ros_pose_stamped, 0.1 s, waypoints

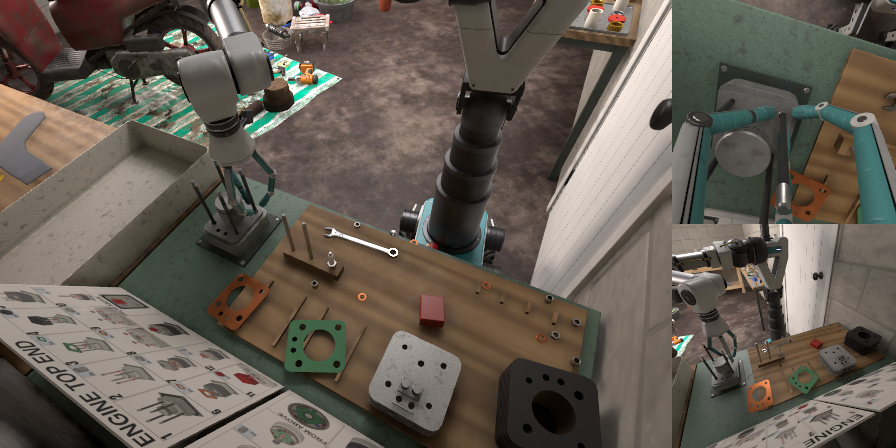R 410 -445 75, 0 0 -100, 43 90 0, 22, tips 0 -17 200, 15 9 199, -15 9 199. Base. Camera 846 -64 662, -57 -25 -78, -32 94 -7
pose: {position: {x: 0.4099, y: -0.4450, z: 0.0754}, orientation: {x: -0.221, y: -0.975, z: -0.002, w: 0.002}}
gripper: {position: 0.0220}
thumb: {thumb_x: 0.0000, thumb_y: -0.0174, thumb_z: 0.1996}
index: {index_x: 0.0149, index_y: 0.0086, index_z: 0.1994}
middle: {middle_x: -0.0153, middle_y: 0.0087, middle_z: 0.1994}
base: {forward: 0.0000, left: 0.0000, turn_left: 0.000}

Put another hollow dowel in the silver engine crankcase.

pose: {position: {x: 0.4101, y: -0.4449, z: 0.0821}, orientation: {x: -0.221, y: -0.975, z: 0.001, w: -0.002}}
gripper: {position: 0.0215}
thumb: {thumb_x: 0.0000, thumb_y: -0.0173, thumb_z: 0.1997}
index: {index_x: 0.0135, index_y: 0.0085, index_z: 0.1993}
middle: {middle_x: -0.0151, middle_y: 0.0088, middle_z: 0.1995}
base: {forward: 0.0000, left: -0.0002, turn_left: 0.000}
